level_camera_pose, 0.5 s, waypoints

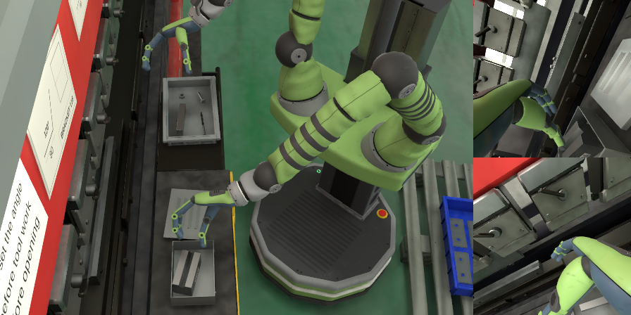R -169 978 1107, -19 60 -78, -90 21 38, 118, tips 15 -28 141, 23 110 144, 6 110 144. L -83 1160 673, -39 73 -56, 92 32 -22, 48, tips 15 -9 146, 23 -73 144, 6 -72 144. Camera 1275, 2 78 63, 100 -2 0
R458745527481560422410521538118t500500500i500500500m500500500 L479790418461573444592532478048t500500500i500500500m500500500

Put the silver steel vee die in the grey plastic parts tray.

R458744527481560422410521538118 L478797412450573453585532459069t500511498i500489500m500489500
